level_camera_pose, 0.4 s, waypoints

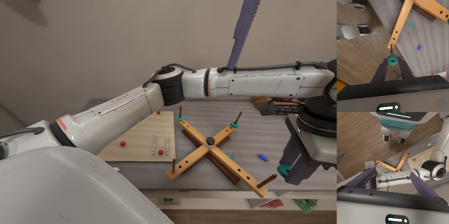R 170 57 165, 0 100 0, -81 0 58, 128. L 331 322 131, 23 97 -11, 40 1 92, 39. Base. Head 36 40. Camera 531, 0 64 76, 100 0 0
R542514291500600500419500558128 L583580283523597489540501592039 B500500500 E500500

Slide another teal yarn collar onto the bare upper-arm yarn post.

L580585283523597489540501592029
